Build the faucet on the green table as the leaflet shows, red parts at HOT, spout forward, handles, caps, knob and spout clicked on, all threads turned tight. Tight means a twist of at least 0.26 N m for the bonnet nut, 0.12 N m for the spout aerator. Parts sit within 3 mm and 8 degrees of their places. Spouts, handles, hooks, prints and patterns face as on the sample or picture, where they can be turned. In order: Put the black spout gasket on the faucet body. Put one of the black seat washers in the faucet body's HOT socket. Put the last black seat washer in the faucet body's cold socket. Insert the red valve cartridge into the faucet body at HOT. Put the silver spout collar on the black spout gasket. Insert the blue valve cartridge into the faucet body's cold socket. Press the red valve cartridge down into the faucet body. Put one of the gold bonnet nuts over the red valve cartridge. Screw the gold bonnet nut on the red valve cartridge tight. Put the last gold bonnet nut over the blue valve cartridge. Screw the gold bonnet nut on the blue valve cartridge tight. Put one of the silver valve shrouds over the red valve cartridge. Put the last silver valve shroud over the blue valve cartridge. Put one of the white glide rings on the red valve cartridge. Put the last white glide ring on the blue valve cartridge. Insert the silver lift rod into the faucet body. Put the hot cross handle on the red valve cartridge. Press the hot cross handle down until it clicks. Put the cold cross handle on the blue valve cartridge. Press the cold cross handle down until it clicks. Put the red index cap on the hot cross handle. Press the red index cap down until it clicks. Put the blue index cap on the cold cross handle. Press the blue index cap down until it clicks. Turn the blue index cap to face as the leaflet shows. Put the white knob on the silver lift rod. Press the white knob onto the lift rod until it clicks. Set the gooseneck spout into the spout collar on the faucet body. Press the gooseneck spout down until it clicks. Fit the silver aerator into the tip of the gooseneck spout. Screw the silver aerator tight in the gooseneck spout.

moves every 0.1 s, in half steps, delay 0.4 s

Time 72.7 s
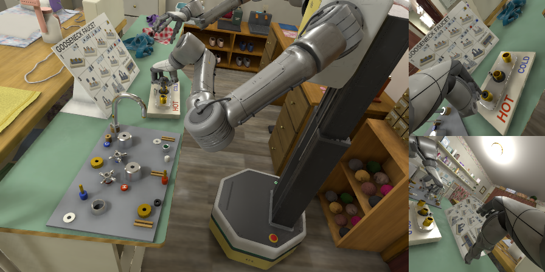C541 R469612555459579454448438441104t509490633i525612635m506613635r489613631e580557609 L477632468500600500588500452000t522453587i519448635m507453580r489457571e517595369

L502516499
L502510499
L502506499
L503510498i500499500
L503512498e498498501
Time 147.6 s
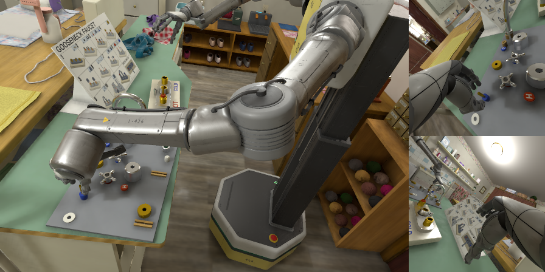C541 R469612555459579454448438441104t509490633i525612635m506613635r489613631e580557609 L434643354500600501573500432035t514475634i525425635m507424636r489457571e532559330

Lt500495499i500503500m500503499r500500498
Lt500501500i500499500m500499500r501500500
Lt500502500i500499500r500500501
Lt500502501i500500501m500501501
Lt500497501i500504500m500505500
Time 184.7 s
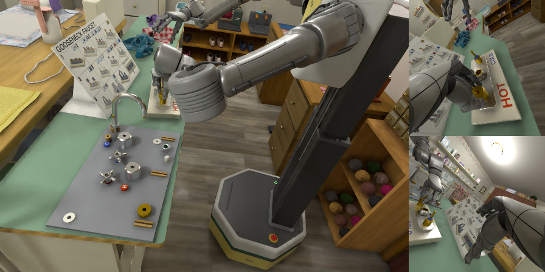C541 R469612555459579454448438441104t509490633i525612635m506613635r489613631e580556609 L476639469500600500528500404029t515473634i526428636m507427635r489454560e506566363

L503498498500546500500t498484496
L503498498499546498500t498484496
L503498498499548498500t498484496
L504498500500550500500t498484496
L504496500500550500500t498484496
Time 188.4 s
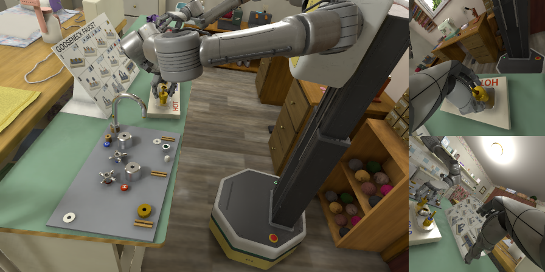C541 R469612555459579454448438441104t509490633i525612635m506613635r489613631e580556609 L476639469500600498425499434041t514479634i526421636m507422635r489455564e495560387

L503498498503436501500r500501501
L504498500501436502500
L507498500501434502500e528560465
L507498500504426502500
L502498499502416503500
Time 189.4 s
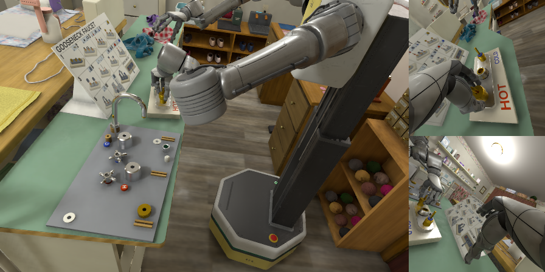C541 R469612555459579454448438441104t509490633i525612635m506613635r489613631e580556609 L476639469501600499553498415040t514478634i526421636m507421635r489457571e507570363

L503498501499390503500e506570610
L503496501498408504500
L503496501497434502500
L502498499498448501500e497514559
L503498501498452501500e457452541
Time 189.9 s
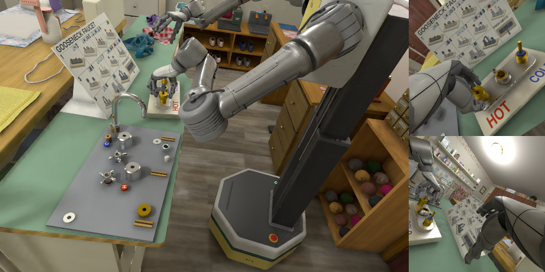C541 R469612555459579454448438441104t509490633i525612635m506613635r489613631e580556609 L476639469501600501600499495040t514478634i526421636m507421635r489457571e513594376

L503498501498454501500e426398531
L498496497498454501500e429390532
L499496494498468501500e457428525
L500494496500486500500
hold
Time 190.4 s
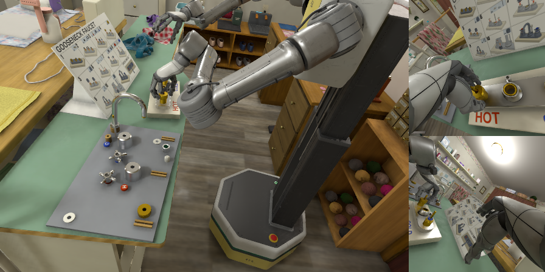C541 R469612555459579454448438441104t509490633i525612635m506613635r489613631e580556609 L477639470500600500584500554040t514478634i526421636m507421635r489457571e506592396

hold
L503500498500502500500t500498500i499502500e495488503
L502500499500504500500t501495500i499506500m500504500e492480502
L502498499500510500500t501495500i500506500m500507500e490476499
L501498497500518500500t501495500i500506500m500504500e490472490
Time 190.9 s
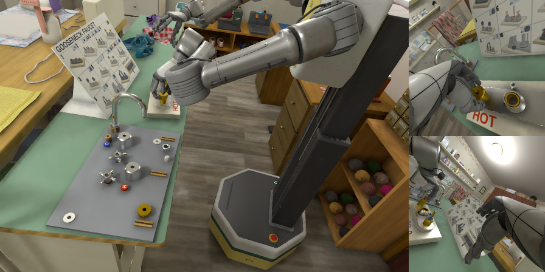C541 R469612555459579454448438441104t509490633i525612635m506613635r489613631e580556609 L476639470500600500575500566040t514478634i526421636m507421635r489457571e501583398

L502498496500534500500t500499500i500502500m500499500
L503496498500552500500t500494498i499504498m500501499
L502498496502574499500t501488497i499506498m500505498r500500497e495458443
L501498497502590499500t501486497i499509498m500507498e502460423
L501496497502600499500t501487497r500500497
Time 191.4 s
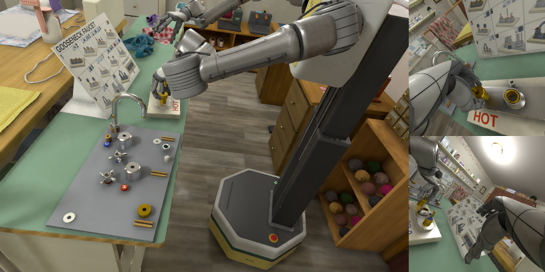C541 R469612555459579454448438441104t509490633i525612635m506613635r489613631e580556609 L476639470500600500582500558032t515474635i526426636m507425635r489457571e499578397

L502498496502602499500t501486497r500500497
L503498498502604499500t501486497r500500497e512444426
L503498498502604499500t501486497r500499497
L502498499503596498500t501486497r500499497e505438460
L502498499503586498500t501486497r500499497
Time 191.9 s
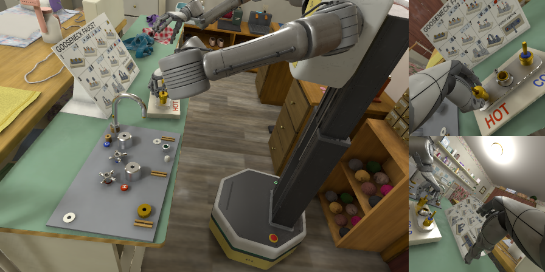C541 R469612555459579454448438441104t509490633i525612635m506613635r489613631e580556609 L476639470500600499599500485030t515473634i526427636m507426635r489457567e499568381

L502498499502570499500t501486496r500499497
L502498499502558499500t501486496
L502498499502550499500t501486496i499507498r500499499e480430537
L503498501502546499500t501486497r500498499
L503498501502542499500t501486497
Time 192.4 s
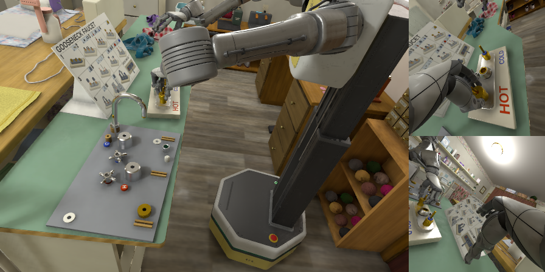C541 R469612555459579454448438441104t509490633i525612635m506613635r489613631e580556609 L477639469500600499551499414030t515472634i526427636m507426635r489456562e500553368

L503498501500542500500t501485497
L503498501499542498500t501485497m500504499
L503496501499540498500t501485497e486430603
L502496499500540500500t501485497
L502498499498542501500t501485496
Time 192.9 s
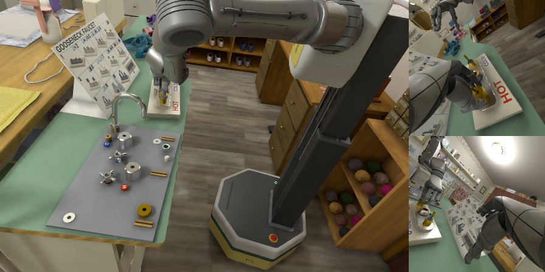C541 R469612555459579454448438441104t509490633i525612635m506613635r489613631e580556609 L477639469500600501509501400030t515473634i526428635m507426635r489453560e496535377

L503498501497542499500t501485496e495488568
L503496501499542498500t501486496e495508547
L502498499499546498500t501485496e494518538
L503498501500548500500t501486496e494524534
L504498500500550500500t501486496e493532532
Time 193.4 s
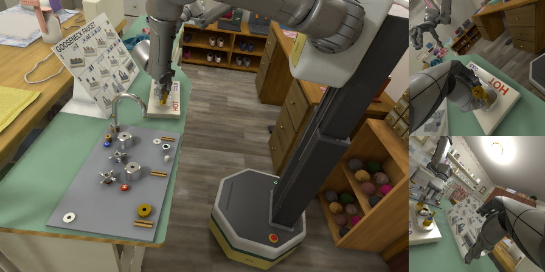C541 R469612555459579454448438441104t509490633i525612635m506613635r489613631e580556609 L476639469499600500470500404030t515473634i526427635m507426635r489453560e493519399

L504498500499552498500t501486496e494538529
L503498501499554498500t501486497m500505498e494544529
L503498501500554500500t501485497e494544526
L504496500498558501500t501485497e495548531
L504498500498564501500t501485497e496556530
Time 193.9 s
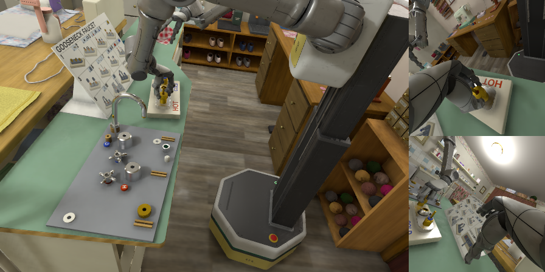C541 R469612555459579454448438441104t509490633i525612635m506613635r489613631e580556609 L476639469500600501432500427030t515473634i526427635m507426635r489453560e492523407

L504498502500580500500t501485496e497564539
L504498500500596500500t501485496e501570550
L504498500498604501500t501485497
L503498501498598501500t501485497
L503498501497562499500t501485497m500504499
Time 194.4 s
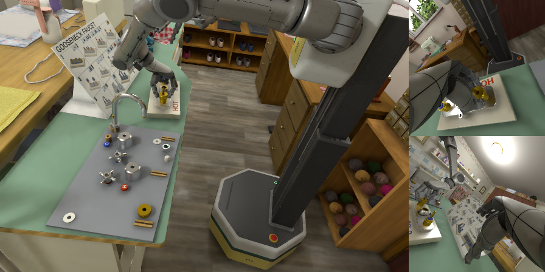C541 R469612555459579454448438441104t509490633i525612635m506613635r489613631e580556609 L476639469500600501403500475030t515473634i526427635m507426635r489453560e491533413

L504498500497524499500t501485496
Lt501485496
Lt501486496
Lt500489498i499505499m500503499
L504498500501498502500t500496500i500502500m500501500
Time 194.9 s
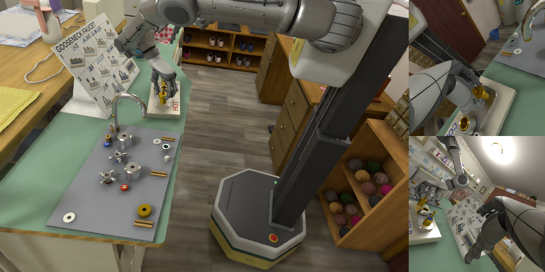C541 R469612555459579454448438441104t509490633i525612635m506613635r489613631e580556609 L476639469501600500412501547030t515473634i526427635m507426635r489453560e492540426

Lt500501500i500499500m500499500
L503498498501496502500
L503498498500488500500i500499500m500499500
L503500498500452500500t500500499i500499500m500499500
L503500498501416502500t500502500i500497500m500497500
L501500495503398501500t499503500i500497500
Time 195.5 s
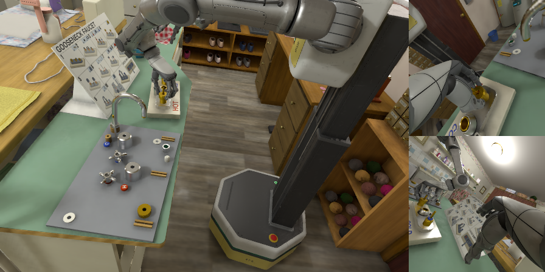C541 R469612555459579454448438441104t509490633i525612635m506613635r489613631e580556609 L476639469500600500412500548032t514474635i526426636m507426635r489453560e492540427

L501498495502392499500t499503500
L502500496502390499500t500501500i500498500r500502504
L503498498503392501500r500503507
L503498498503392501500t500499500m500499500r500503507
L502498499503392501500r500501506
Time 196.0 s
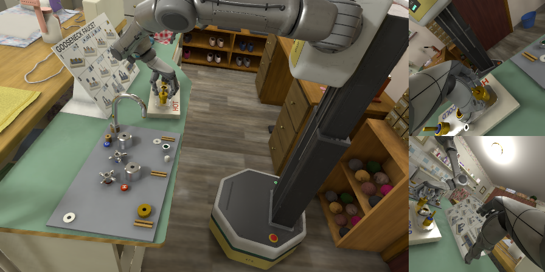C541 R469612555459579454448438441104t509490633i525612635m506613635r489613631e580556609 L476639470500600499400499497038t514477634i526423636m507423635r489453560e491541415

L502498499503392501500r500500504
L502498496503392501500
L503498498503394501500
L502496499501396502500r500500501
L503498501501396502500
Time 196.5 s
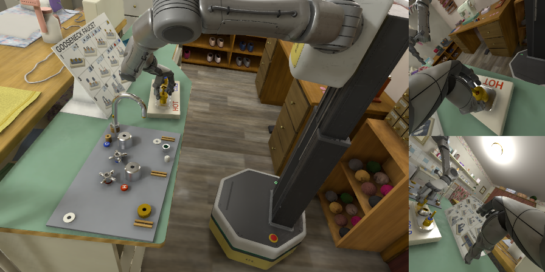C541 R469612555459579454448438441104t509490633i525612635m506613635r489613631e580556609 L477639470500600499449499414040t514478634i526421636m507421635r489457568e493538389

L501498502501398502500e493488532
L502498499499400503500e493526516
L504500495498398501500
L503500494498396501500e486530559
L502500496498394504500
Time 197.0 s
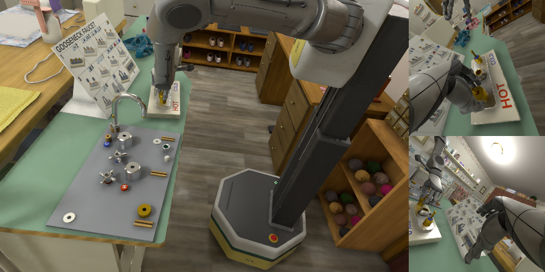C541 R469612555459579454448438441104t509490633i525612635m506613635r489613631e580556609 L477639470501600500543500410040t514477634i526421636m507421635r489456571e495528384

L502500499497394502500e487530586
L504500500497392502500e489526589
L504498500497392502500
L503498498497400502500e498534573
L503498498497436499500
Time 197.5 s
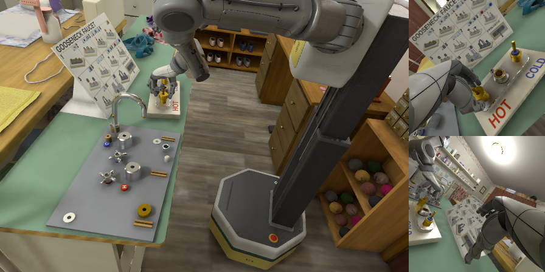C541 R469612555459579454448438441104t509490633i525612635m506613635r489613631e580556609 L476639469501600501600499494040t514478634i526421636m507421635r489456571e491536398

hold
L502498496498496501500
hold
hold
Lt500498500i500502500m500501500
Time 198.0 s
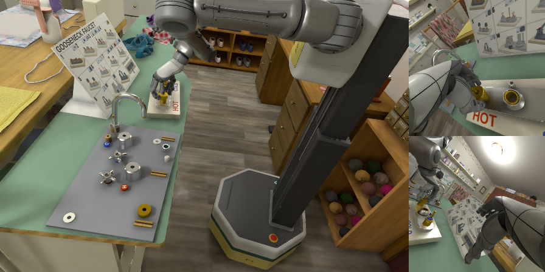C541 R469612555459579454448438441104t509490633i525612635m506613635r489613631e580556609 L476639470501600501576499565040t514478634i526421636m507421635r489456571e491541411

L501498497500504500500t501495500i500506500m500505500
L502498496500510500500t501495500m500508500
L502498496500518500500t501495500i500506500m500504500
L502498496500534500500t500499500i500502500m500499500
L502498499500550500500t500494499i499504499m500502499r500500499e499486475
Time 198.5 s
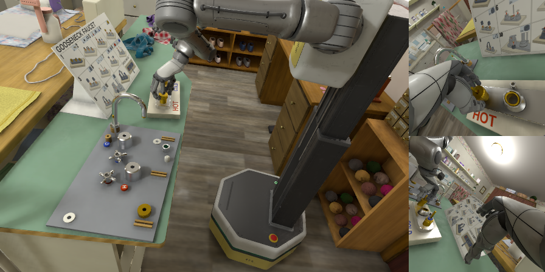C541 R469612555459579454448438441104t509490633i525612635m506613635r489613631e580556609 L476639470500600500575500566039t514477634i526422636m507421635r489456571e491541412

L502498499501566502500t501488497i499507498m500505498r500500497
L503500498503580501500t501486497i499508498m500507498e503476450
L502498496502586499500t501487497r500500497
L502498496502588499500t501486497i499509498m500508498r500500497
L501498497502586499500t501486497r500500497e510484429
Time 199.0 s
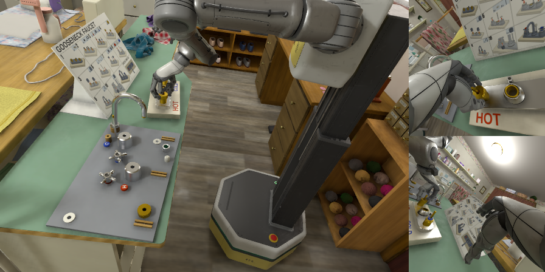C541 R469612555459579454448438441104t509490633i525612635m506613635r489613631e580556609 L476639469500600499589500545032t515474634i526426636m507425635r489456571e491539408

L502498496502584499500t501486497r500500497
L503498498502582499500t501486496i498508498m500507498r500499497e512486449
L503498498502582499500t501486496r500499497
L502498499502580499500t501486496r500499497
L502498499502578499500t501486497r500499498
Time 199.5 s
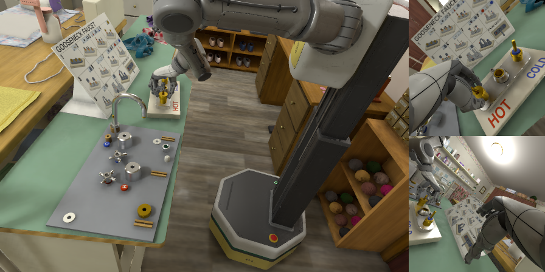C541 R469612555459579454448438441104t509490633i525612635m506613635r489613631e580556609 L476639470500600499595500469029t515472634i526428636m507426635r489456566e492534392

L502498496502578499500t501485497
L503498498502578499500t501485497r500498499
L502498499501578497500t501485496i499507498
L502498499501578497500t501485496e491518521
L502500499501580497500t501485496
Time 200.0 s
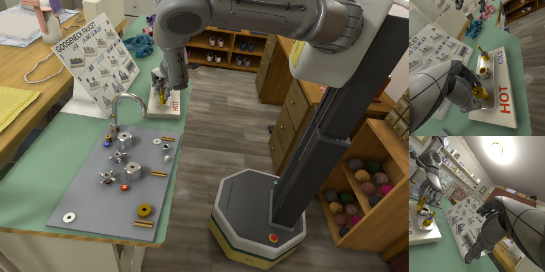C541 R469612555459579454448438441104t509490633i525612635m506613635r489613631e580556609 L476639470499600499548500412029t515473634i525428635m507427635r489455561e495531382

L502500499499584498500t501485497
L503498498499592498500t500486497
L504498500499598498500t500486497
L503500501499604498500t500485496
L504500500499606498500t500485497
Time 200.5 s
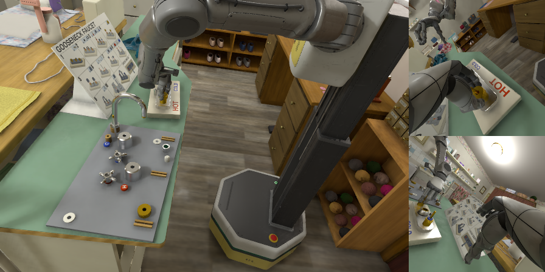C541 R469612555459579454448438441104t509490633i525612635m506613635r489613631e580556609 L476639469499600500475500403029t515473634i525427635m507427635r489453560e494533385

L504498500498608501500t500485497
L504498500498608501500t500485497
L504500500497608499500t500485496i500507499
L504500500497600499500t500485496
L504498500497564499500t500485496
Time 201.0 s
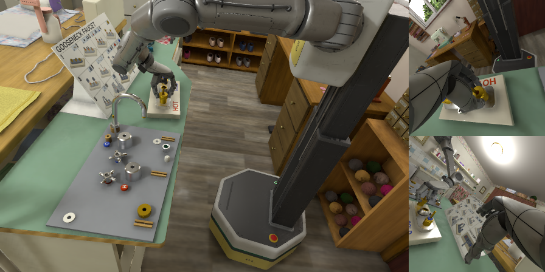C541 R469612555459579454448438441104t509490633i525612635m506613635r489613631e580556609 L476639469500600501404500472029t515473634i525428635m507427635r489453560e491540411

Lt500485496
Lt500485496
Lt500485496
L503498498501500502500t500489498i499504499m500504499
Lt500496500i500501500m500501500
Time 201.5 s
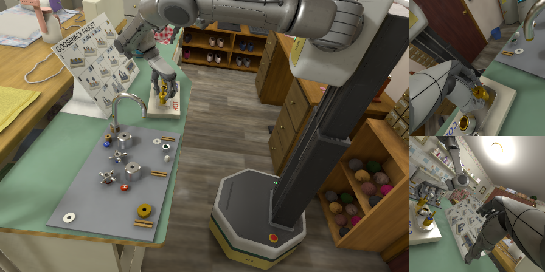C541 R469612555459579454448438441104t509490633i525612635m506613635r489613631e580556609 L476639469501600500412501547029t515473634i526428636m507427635r489453560e492540426

L503498498500498500500t500501500i500499500m500499500
L503500498500496500500
L503500498500488500500i500499500m500499500
L503498498500454500500t500500499i500499500m500499500
L502498496500416500500t500502500i500497500m500497500
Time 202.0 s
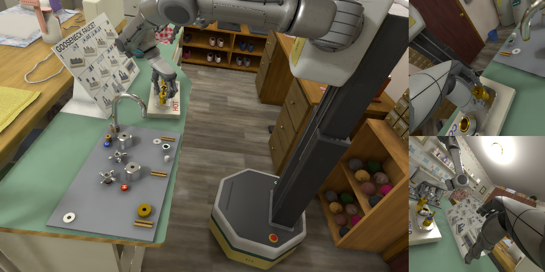C541 R469612555459579454448438441104t509490633i525612635m506613635r489613631e580556609 L476639469500600500412500548030t515474634i526428636m507427635r489453560e492540427

L501500495501396502500t499504500i500496500m500496500
L501498495503392501500
L502496496503392501500t500501500i500497500r500502503
L503498498502390499500t500499500i499498500r500501505
L502498499502390499500t500498500r500501506
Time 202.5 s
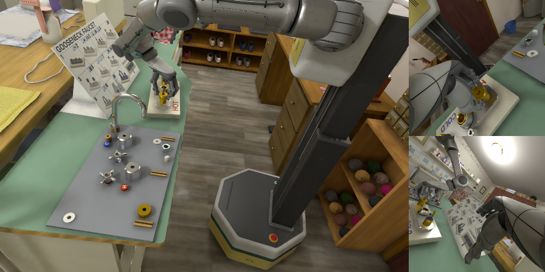C541 R469612555459579454448438441104t509490633i525612635m506613635r489613631e580556609 L477639470500600499401500516035t514476634i527425636m507425635r489453560e491541420

L502498499503392501500i499500500r500501506e514480413
L503496498503392501500r500501505
L502496496503392501500r500502504
L502496499501394502500
L503498501501396502500
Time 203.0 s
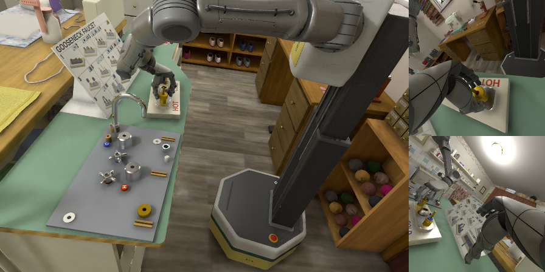C541 R469612555459579454448438441104t509490633i525612635m506613635r489613631e580556609 L477640469500600499434499425041t514478634i526421636m507422635r489454565e492539393

L503498501501398502500
L502498499502398503500e494494526
L501496497499400503500e495530515
L504498495498400501500
L506500494498396501500e485536555
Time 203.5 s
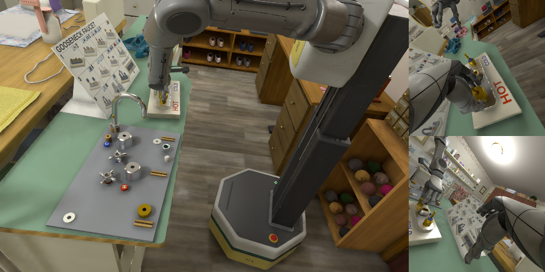C541 R469612555459579454448438441104t509490633i525612635m506613635r489613631e580556609 L477639470501600499526499403040t514477634i525421636m507422635r489457571e495530383

L503500498497394502500e483530579
L502500499497394502500e486526587
L502500499497392502500
L502498499497392502500e493532587
L505496497497400502500
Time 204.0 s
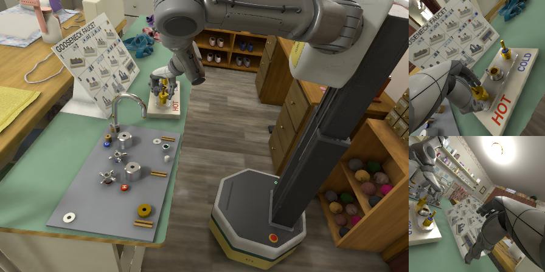C541 R469612555459579454448438441104t509490633i525612635m506613635r489613631e580556609 L476639469501600501597499474040t514477634i525421636m507422635r489457571e492536393

L506496499498436501500
hold
hold
L502498496498500501500
hold
